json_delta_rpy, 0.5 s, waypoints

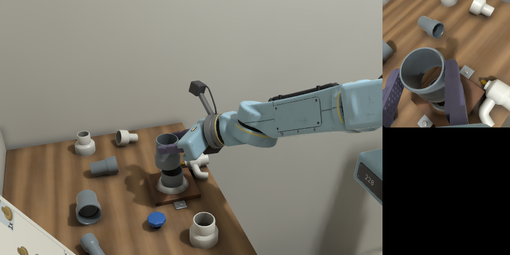R 622 -150 122, 65 -63 -42, -69 -72 0, 46. Base. Camera 825 607 625, -25 -81 -52, -95 30 0

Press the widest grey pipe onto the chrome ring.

{"arm": {"position": {"x": -6.2, "y": 5.4, "z": -4.9}, "rotation": {"roll": 0.2, "pitch": 0.4, "yaw": -0.5}, "grip": 0.51}, "base": {"forward": -0.1, "left": -0.1, "turn_left": 0.0}}
